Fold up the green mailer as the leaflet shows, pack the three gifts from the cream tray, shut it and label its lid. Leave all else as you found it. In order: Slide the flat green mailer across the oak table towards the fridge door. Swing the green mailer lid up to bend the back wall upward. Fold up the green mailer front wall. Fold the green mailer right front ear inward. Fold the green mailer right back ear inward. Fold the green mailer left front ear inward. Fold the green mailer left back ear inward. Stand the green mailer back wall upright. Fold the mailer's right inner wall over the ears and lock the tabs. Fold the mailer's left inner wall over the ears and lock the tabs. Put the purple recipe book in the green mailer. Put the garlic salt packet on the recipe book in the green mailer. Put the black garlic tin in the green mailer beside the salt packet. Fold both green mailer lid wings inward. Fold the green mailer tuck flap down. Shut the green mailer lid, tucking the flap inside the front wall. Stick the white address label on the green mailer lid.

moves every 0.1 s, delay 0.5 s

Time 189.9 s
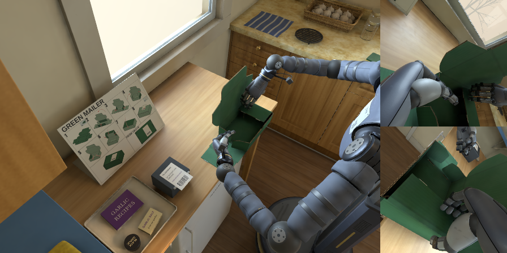C549 R573746498487598514437503423053t515513624i521581626m504581625r487582622l472584609e668712520 L540738443563507578575470442000t536433611i516445626m506456577r490460566l477461559e565712323

L498502501500504508500t495512495i497493502
Ri502506500 L500503499500509519500t495510495i495488504
L501504499499512525500t495511495
L502504499499512526500t497510496i494488505e495497502
L502503499499512526500t497510498
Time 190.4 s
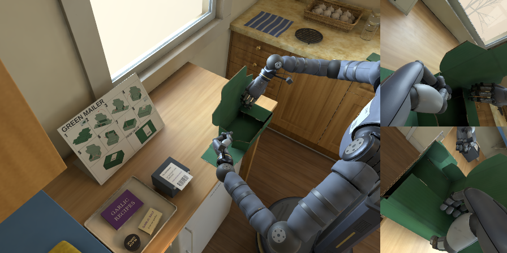C549 R572746498487598514437503423053t515513624i521581626m504581625r487582622l472584609e668712520 L540738443563507578575470442000t530444587i519464620m506457574r490460566l477461559e565712323

L502504498499512526500t497510497
Ri502505502 L502504498500512526500t495511497i493486503
L503504498500512526500i493487503
L504504499499512526500t497504500i494492500
L504503499499512526500t498502498i494491502
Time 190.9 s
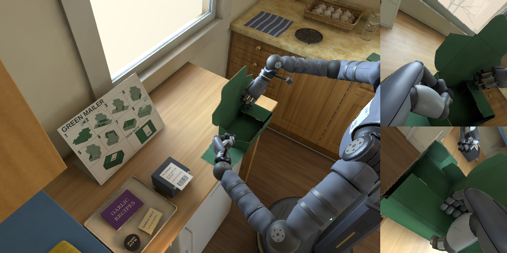C549 R572746498487598514437503423053t515513624i521581624m504581625r487582622l472584609e668712520 L541740441568533566570497429000t531447586i520467618m506457574r490460566l477461559e563712324

L504504499499513526500t498500498i495497500
L504505498499513526500t498499498e497492497
L504505498499512526500
L504505498500512526500t498499499
L505507498499512526500t498499499
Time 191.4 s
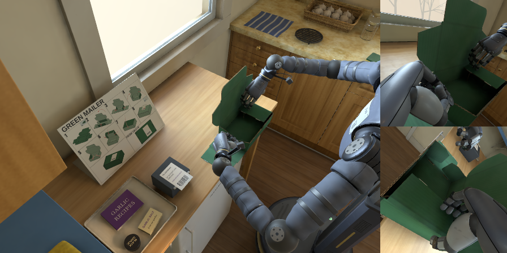C549 R572746498487598514437503423053t515513624i521581625m504581625r487582622l472584609e668712520 L544742438557565551547526416000t527458584i517450623m506457574r490460566l477461559e562710324

L505509499499512525500t498499499
L503515501500510522500
L501522504500508517500
L499520512499506509500t499500500
L497513520498504502500
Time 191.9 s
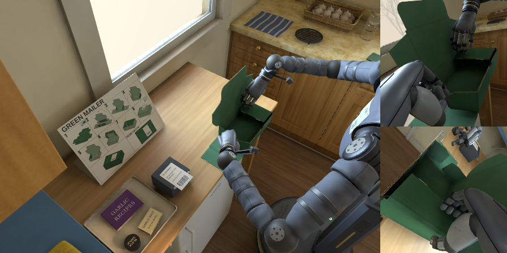C549 R573746498487598514437503423053t515513624i521581625m504581625r487582622l472584609e668712520 L546745436529587541510540409000t524457581i517448624m506457574r490460566l477461559e561707322

L498507524497505498500
L501503525496508496500
L506501525495510495500
L509501524495510495500
L513502520494510495500
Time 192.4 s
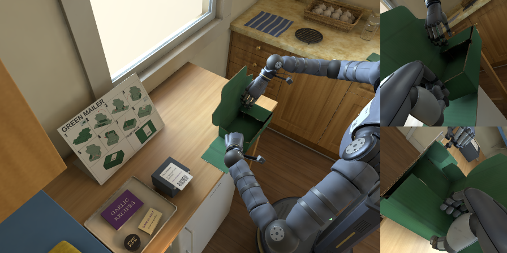C549 R572746498487598514437503423053t515513624i521581625m504581625r487582622l472584609e668712520 L547753438507593537483537409000t522456581i517448624m506457574r490460566l477461559e561711326

L516501517494510495500
L518501513494510495500
L519502509495509496500e495499518
L513502506496506497500i495502501
hold
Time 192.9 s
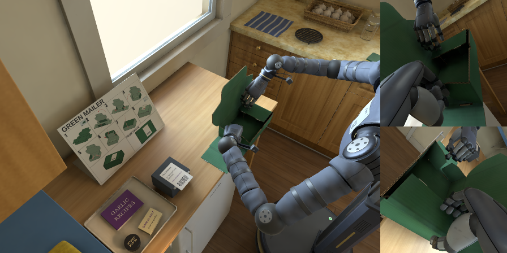C549 R572746498487598514437503423053t515513624i521581625m504581625r487582622l472584609e668712520 L551754450519594528471532410000t521456581i517448623m506457574r490460566l477461559e557714343

Li496503500
hold
L498502501t500499500i497504498
L505502501498503498500i498504498
L514503500496507497500i498504498
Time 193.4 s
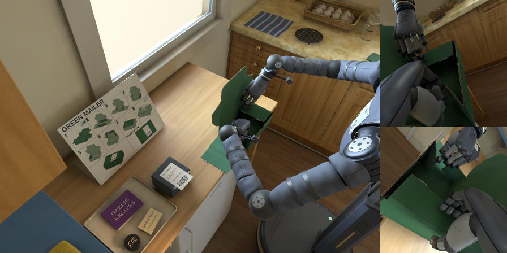C549 R573746498487598514437503423053t515513624i521581625m504581625r487582622l472584609e668712520 L561754454528595516460527412000t521456581i516448625m506457574r490460566l477461559e555714351

L513503501496506498500i499504499
Ri501506501 L505502501498503499500i499504499
Li499502499
L496502502i500504498
L486501502503495501500i500503498
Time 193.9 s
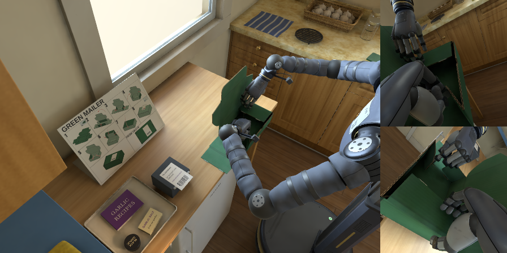C549 R572746498487598514437503423053t515513624i521581625m504581625r487582622l472584609e668712520 L563754453530594513458526413000t521456581i517452624m506457574r490460566l477461559e555715352

Ri502506501 L474500502506490503500i500503498
L467501497507487505500t500499500i499499500
L467502491507486506500i499498500
L472501482508486506500i498495502
L477501476507486506500
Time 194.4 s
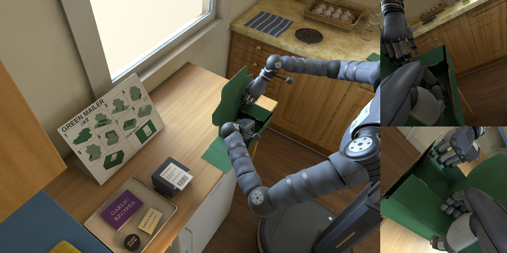C549 R573746498487598514437503423053t515513624i521581625m504581625r487582622l472584609e668712520 L566754453532594510455525414000t521456580i518456623m506457574r490460566l477461559e555715352

L478500474506485502500i499498501
L478497476505485495500i499499500e509491467
L473494482505485486500e506494479
L468492489504486478500
Ri503505501 L465495496503487474500i500499500
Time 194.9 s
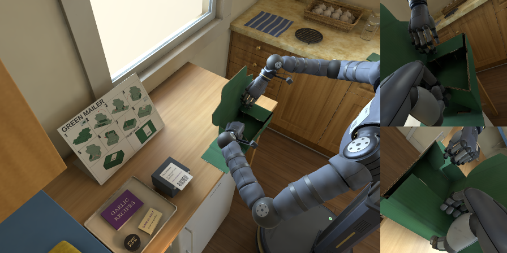C549 R573746498487598514437503423053t515513624i521581625m504581625r487582622l472584609e668712520 L551754448517594529474533409000t521456580i518454624m506457574r490460566l477461559e558713336

L465498503503488473500i500501500
L470501508502488472500i500500501
L475503510501489472500
L481504509500489473500
L487504507499489473500
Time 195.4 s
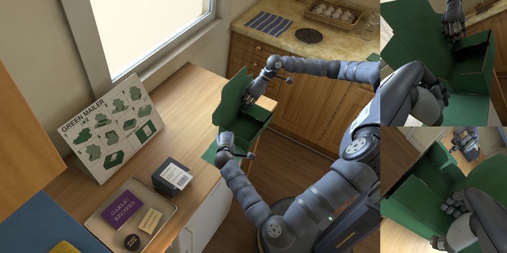C549 R573746498487598514437503423053t515513624i521581625m504581625r487582622l472584609e668712520 L538750438527586542507542410000t521456580i517453624m506457574r490460566l477461559e561712328

L493505505498488473500
L496505504497488472500e501500499
L498505503497489472500e501499497
L499504502497489473500e502499495
L501505501497489473500e503500492
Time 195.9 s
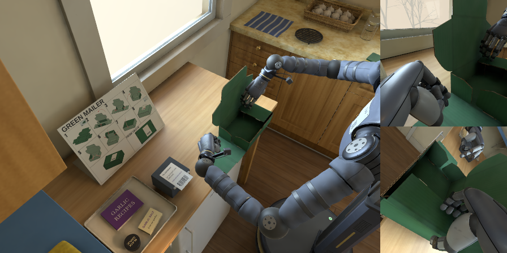C549 R572746498487598514437503423053t515513624i521581625m504581625r487582622l472584609e668712520 L526749441555564554545531416000t521456580i517453624m506457574r490460566l477461559e560716337

L502504502497489473500
L502504502497489472500
Ri502506501 L502504502497489473500
L501504501498492482500
L499503501499497492500
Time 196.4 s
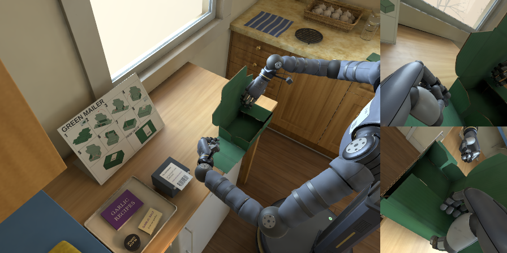C549 R572746498487598514437503423053t515513624i521581625m504581625r487582622l472584609e668712520 L527749442568534565569498428000t521456580i517453624m506457574r490460566l477461559e561716335

hold
hold
Lt500494503i501495502m500506501
Lt501485508i502492502m500502505
Lt501485508i502492502m500496510
